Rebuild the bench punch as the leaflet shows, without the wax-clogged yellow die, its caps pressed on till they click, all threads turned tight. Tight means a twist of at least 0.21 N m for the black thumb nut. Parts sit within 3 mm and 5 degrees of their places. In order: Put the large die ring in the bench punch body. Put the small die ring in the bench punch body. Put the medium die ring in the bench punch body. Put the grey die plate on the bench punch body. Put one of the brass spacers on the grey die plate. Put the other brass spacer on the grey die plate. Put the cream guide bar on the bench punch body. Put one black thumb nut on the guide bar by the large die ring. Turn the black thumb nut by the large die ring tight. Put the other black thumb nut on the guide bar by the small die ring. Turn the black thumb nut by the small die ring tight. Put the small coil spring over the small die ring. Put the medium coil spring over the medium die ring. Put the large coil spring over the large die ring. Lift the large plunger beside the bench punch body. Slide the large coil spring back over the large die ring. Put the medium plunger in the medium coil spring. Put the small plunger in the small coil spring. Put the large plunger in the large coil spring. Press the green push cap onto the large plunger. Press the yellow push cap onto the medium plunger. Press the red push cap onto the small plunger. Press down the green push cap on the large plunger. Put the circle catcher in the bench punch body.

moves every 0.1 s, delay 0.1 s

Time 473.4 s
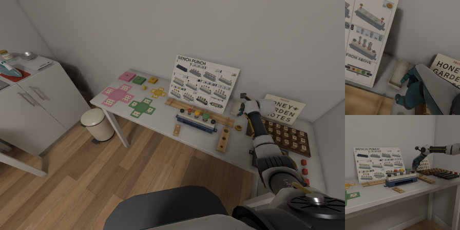C550 R603661393474595516554501584020t514522624i515571626m506543574r490540566l479539560e578611283

B525475524
B514486514
hold
hold
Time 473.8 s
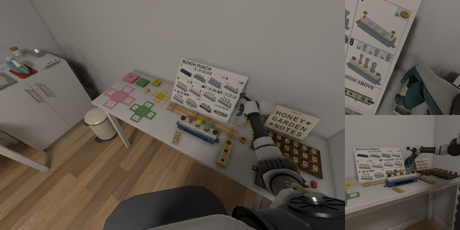C551 R601661391475595515554501584020t515522624i515571626m506543574r490540566l479539560e579612282

hold
hold
hold
hold
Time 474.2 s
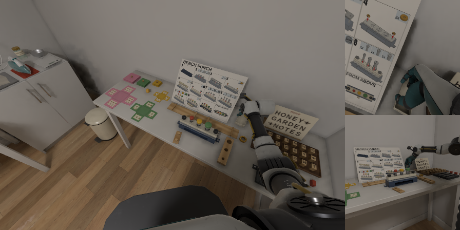C550 R603660393474595516554500584020t515522624i515571626m506543574r490540566l479539560e581612287

hold
hold
hold
hold
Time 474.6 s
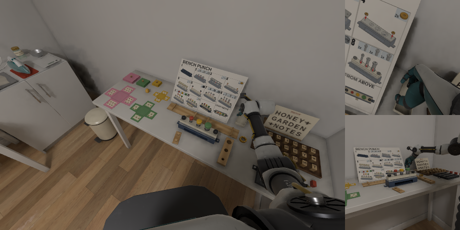C550 R602661393474595516554500584020t515522624i515571626m506543574r490540566l479539560e580612286

hold
R508498497501501501500
R517498495
R532497491502502503500
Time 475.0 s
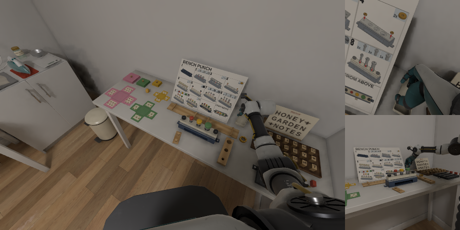C550 R604661393474595517554500584020t515522624i515571626m506543574r490540566l479539560e581612286

R540498489503503504500
R545501488503504504500
R538505489503503503500
R524508493
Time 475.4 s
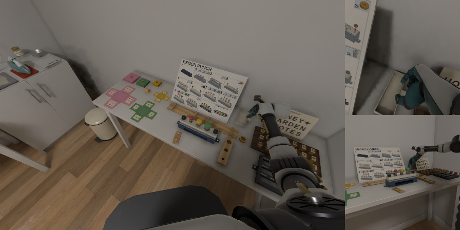C550 R619661390470593520557500582020t515522624i515571626m506543574r490540566l479539560e588607285

R509509496
R500506499
R498503499
hold
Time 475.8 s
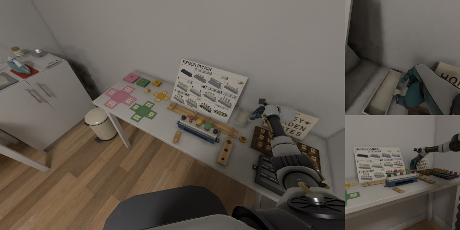C550 R623665389469593522558500582020t515522624i515571626m506543574r490540566l479539560e589606286

hold
hold
R499504499
R498510498
R497517498
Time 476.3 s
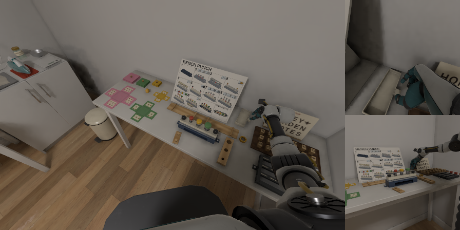C550 R623666389470593522558500582020t515522624i515571626m506543574r490540566l479539560e589606286

R497518498500499500500t501505500i500493499
R498517499
R499513498i500494500
Rt500504500i500496500
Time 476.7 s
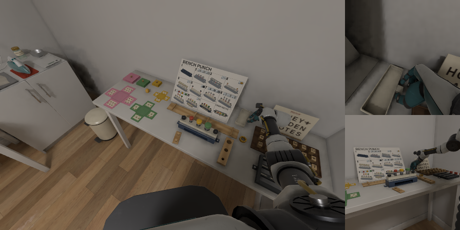C550 R623673388469593521557500582014t515526624i515566625m506543574r490540566l479539560e585605290

R498501498i500496500
Rt499504500i500495500
Rt499504500i500495500
Rt499501500i500499500
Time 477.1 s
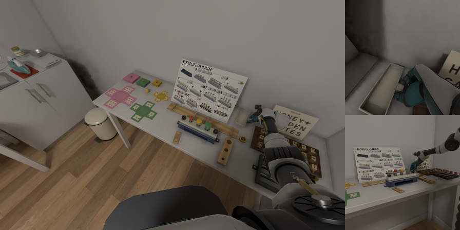C550 R623675389469593521557500582009t516528624i515561626m506543574r490540566l479539560e584604292

Rt500509498i501491497m500500498r500500499l500500499
Rt501518494i503483493m500500497r500500497l500500497
Rt502524492i504479491m500500497l501500497
Rm500500497r500500497
Ri504479491m500500497r500500497l501501498
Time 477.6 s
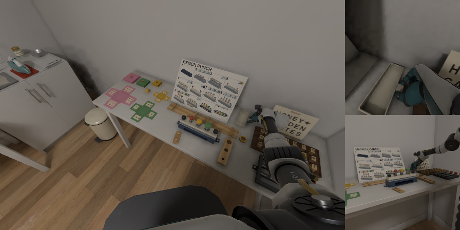C550 R623675389469593521557500582007t516530624i516559625m506544572r490540563l479539557e584604292

Rm500500497l500500498
Rm500500497r500500497l500500498
Rt502522492i495479490m500500497r500500497l500500498
R499497498
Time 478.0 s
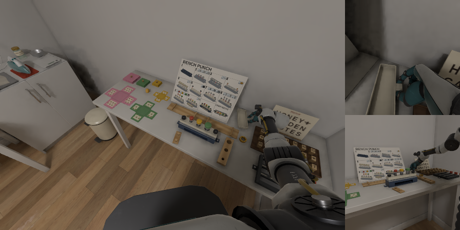C550 R623675389469593521557500582005t516531624i527558625m506544568r490540560l479540555e584604293

R499490498t504522493i494478490m500500497r500501498l500501498
R498480498t506521493m500500497l500501498
R494467495500501500500t508518494i498480491
R489459490t507512497i499488496m500501498r499501499l500501499
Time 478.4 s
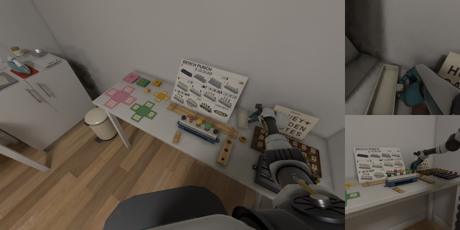C550 R623673388469593521557500582006t514531624i518559626m506544564r491541558l479541552e586605290

R483457483500504500500t505512497i500489496l500501499
R476460479500508500500t502515496i501487496r499501499
R470464474500512500500t500518494i502484494r500501499
R465466471500513500500t499519493i503482493r500502499
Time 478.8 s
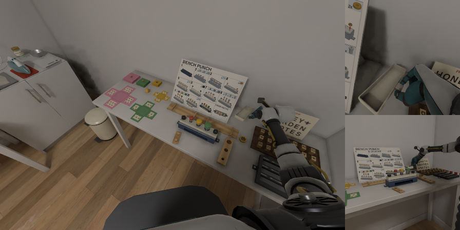C550 R618658384471593522561500579007t520530624i516560625m506545563r490542556l478542551e594608275

R464469469500512500500t500521493i504479492
R464471469500512500500i504478491
R469475473500510500500t500521493
R476480480499508501500
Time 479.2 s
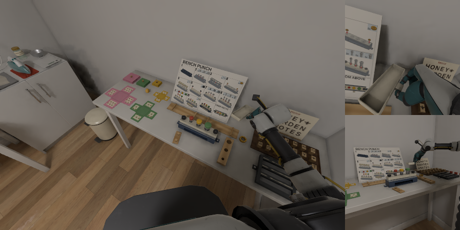C550 R605647373476593527574499568006t520531624i516560626m506545563r490543556l478542551e601607261

R485487488499505501500
R493494495t499521492
hold
hold
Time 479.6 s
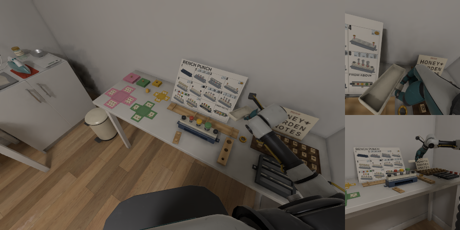C550 R599642367478593529579500562006t519531624i516560625m506545562r490543556l478542551e603606257

hold
hold
R498498501
hold
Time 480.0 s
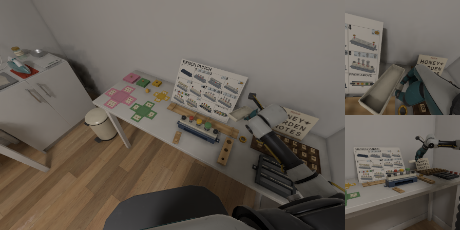C550 R599642367477593528579500562006t518531624i516560626m506545562r490543556l478542551e603605257

R498499501t499521492i504477490
hold
hold
hold
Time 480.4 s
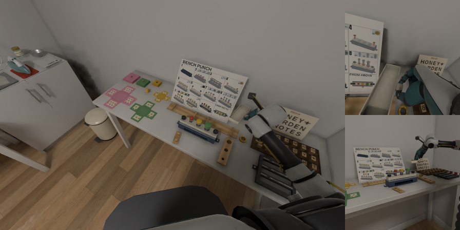C550 R599642367477593528579500562005t515532624i522559626m506545562r490543556l478542551e602606258

Rt508520493i496477489
Rt510519493 B497506500
Rt512520493 B491516500
Ri500478490 B485528499
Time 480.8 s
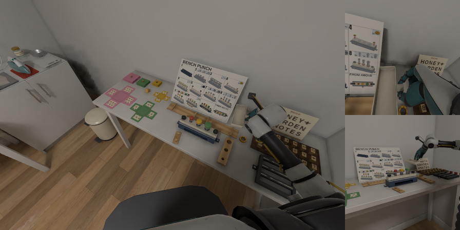C550 R599642367477593528579500562005t512532623i520559626m506545562r490543556l478542551e601606257

B480536499
B477543499
Rt500523492i504480492 B475547499
Rt498522493 B475547499
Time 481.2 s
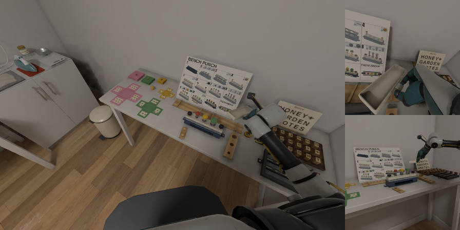C550 R598642367478593528579500562006t522530624i516559625m506545562r490543556l478542551e601606257

B477543499
Ri501478490 B481536499
B485527500
B491515500
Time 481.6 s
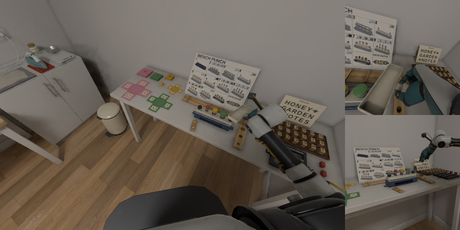C550 R600642368478593529579500562007t518530624i519559626m506545562r490543556l478542551e604606259

hold
hold
hold
hold
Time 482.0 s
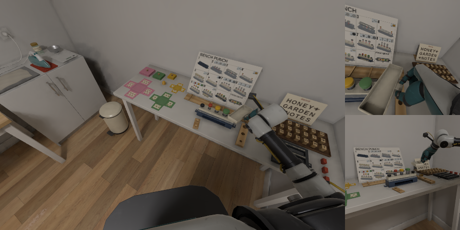C550 R600642368477593528579500562007t518530624i518559625m506545562r490543556l478542551e603606258

hold
hold
Rt503523492
hold
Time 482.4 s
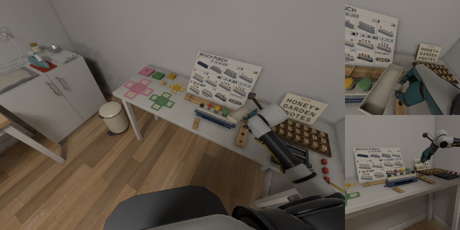C550 R599642367478593528579500562007t518530624i518559625m506545562r490543556l478542551e602606258

hold
R493501494500504500500
R486503487500508499500
R476508479499514499500
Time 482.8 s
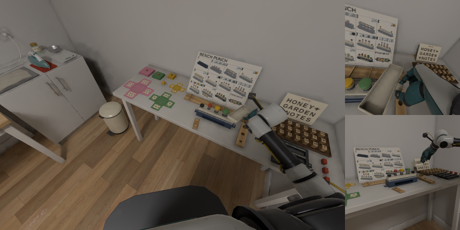C550 R598642367478593529579500561007t518530624i518559625m506545562r490543556l478542551e602607257

R472510476499518499500
R469511476499521499500
R469511477499522498500
R469511481499522498500
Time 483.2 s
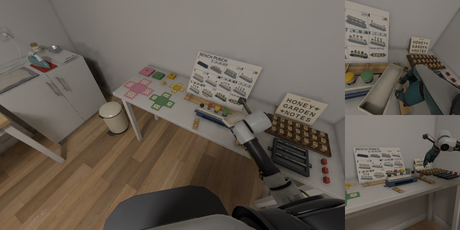C550 R590646359485594532590500543007t518530624i518559625m506545562r490543556l478542551e587620254

R470512484499522498500
R470512488499523499500
R468513491498523499500
R465514497498522499500
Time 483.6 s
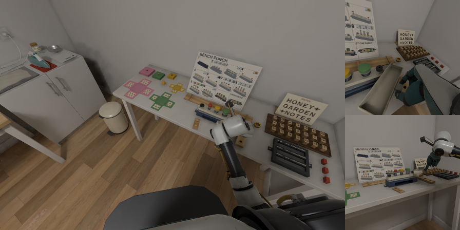C550 R580650352497594534599498515007t518530624i518559625m506545562r490543556l478542551e561631255

R463515505498521499500
R463515515498522499500
R466514524498522499500
R468513531498522499500
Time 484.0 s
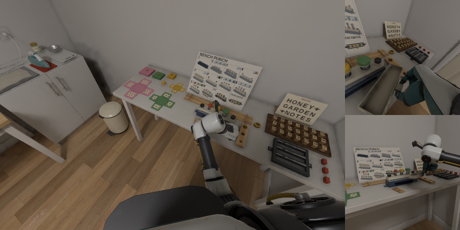C550 R568656353507595531599497487007t518530624i518559625m506545562r490543556l478542551e539632264

R470513533499521499500
R474514531499520499500
R478517526499517500500
R485519516499511500500
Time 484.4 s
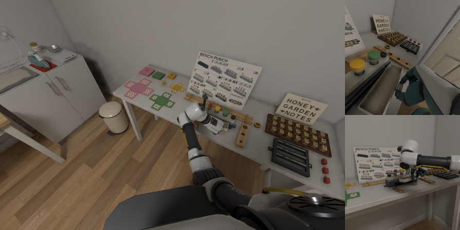C550 R557662364517595525591495460007t518530624i518559625m506545562r490543556l478542551e528624282

R491519507
R496514501
R499506500
R499501499t502520493i501482493
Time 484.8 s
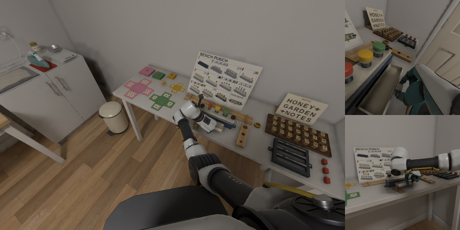C550 R553670369519595522587494451007t518530624i518559625m506545562r490543556l478542551e526618291

Rt501513496i499488496
R499499499t501510497i499491497
hold
hold
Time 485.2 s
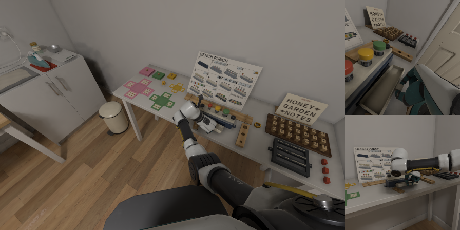C550 R553670369519596523587494451007t518530624i516560625m506545562r490543556l478542551e526618291

hold
hold
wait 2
R500498498t499510498
hold
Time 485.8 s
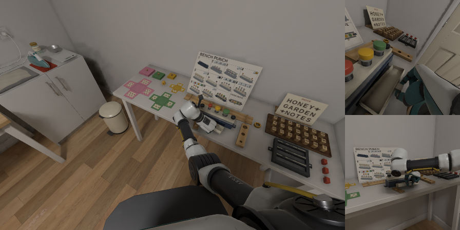C550 R553670369519596523587494451007t519530624i516560626m506545562r490543556l478542551e526618291

hold
hold
R500498498501499499500
R500498497502497498500
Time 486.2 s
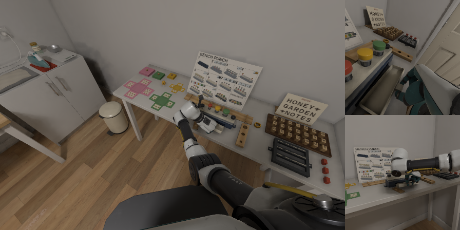C550 R553670369519596523587494451007t518530625i516560625m506545562r490543556l478542551e526618291

R501499496503494497500
R501499496504492496500
R502499496504492496500
R501499497503494497500
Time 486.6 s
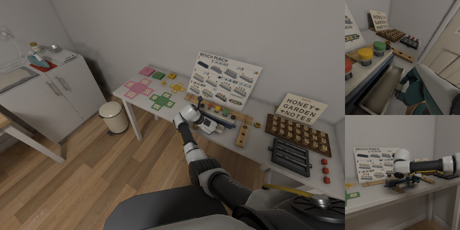C550 R554670368520594527590493457007t517530625i516560625m506545562r490543556l478542551e526621287

hold
hold
Rt499510497i502489497
hold
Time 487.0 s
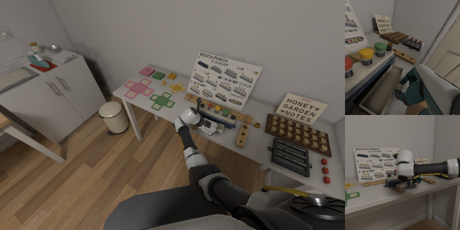C550 R554671368521593530592492461007t517530625i516560625m506545562r490543556l478542551e526623284

hold
hold
hold
R499497499502501501500
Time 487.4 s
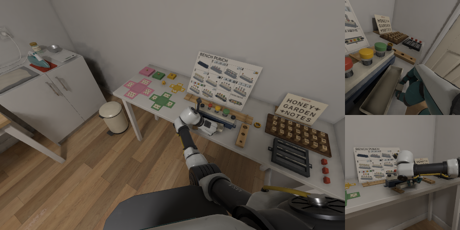C550 R554671368521593530592492461007t516530624i516560626m506545562r490543556l478542551e526623284

R499496499503504501500
R500496499503505502500
R500496500503506502500
hold
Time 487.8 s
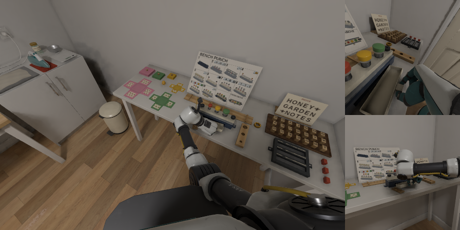C550 R554670368521592532590495457007t516530624i516560626m506545562r490543556l478542551e526623284

hold
hold
hold
hold
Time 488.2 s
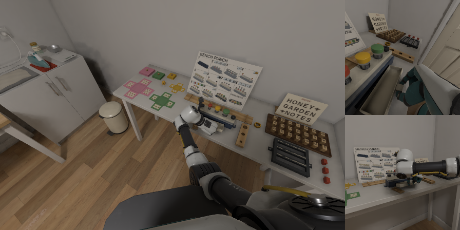C550 R554670368521592533589496455007t516530624i516560626m506545562r490543556l478542551e526622284

R500499500500502500500
R500500502501503500500
R501501504501505500500
R501502504501505500500
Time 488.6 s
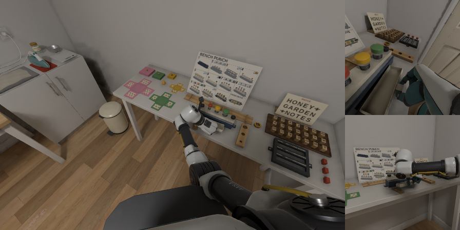C550 R554670369521592533588496453007t516530624i516560626m506545562r490543556l478542551e526622286

R501500503
R501499502
R500496501
R500494501t502510497
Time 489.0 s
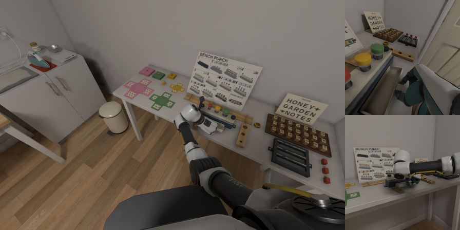C550 R555671370523592532586497449007t516530624i516560626m506545562r490543556l478542551e527620288

R500495501501500499500
R500498502502500499500
R501501501503500498500
R500502501505500497500
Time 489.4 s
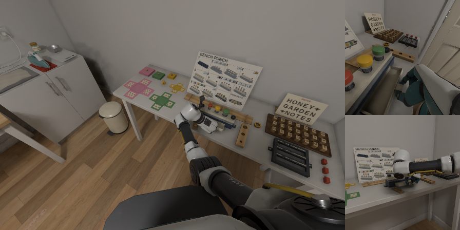C550 R555670371523591533586497449007t516530624i516560626m506545562r490543556l478542551e527620289

R500503500506500497500
R500504500505500497500t502513496i502488495
R500502500504500498500t501511497i501490496
hold
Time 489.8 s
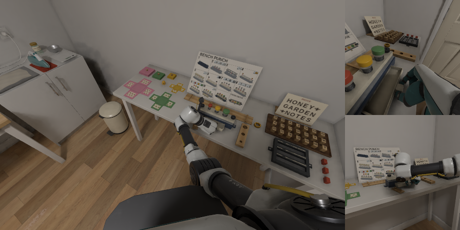C550 R556672372527588539586497449007t516530624i516560625m506545562r490543556l478542551e526620288

hold
Rt502513497i502487496
Rt502515496i502485495
R500499499501500499500t502518494i503482493
R500501499503500498500t503521493i504480492
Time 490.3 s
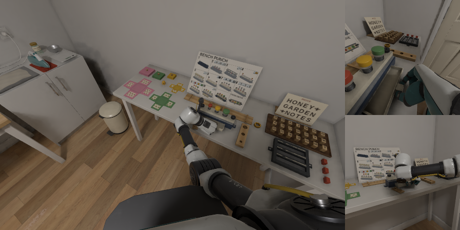C550 R556672372527588540586497449007t516530624i516560625m506545562r490543556l478542551e526621287

R500502500504500497500t503523492i504478491
R500503500505500497500
R500501501505500498500t503522492
R500500499
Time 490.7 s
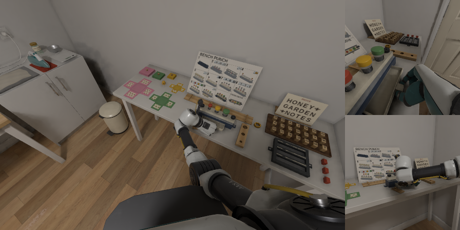C550 R556674372530584544586497449006t516531624i516560625m506545562r490543556l478542551e526621287

hold
hold
R503498505
R506498511
